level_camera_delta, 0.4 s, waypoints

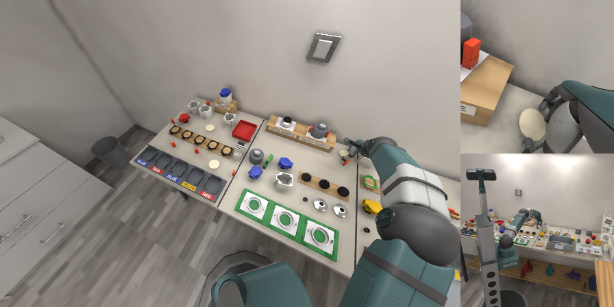R 570 624 432, -12 99 11, 72 1 69, 35, tips 15 12 112, 15 82 113, 6 43 74. Base. Head 76 55. Camera 633, 0 82 57, 100 0 0

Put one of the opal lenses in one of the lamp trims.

R500515500500500500499t501502497i500498497m500500500 B500500500
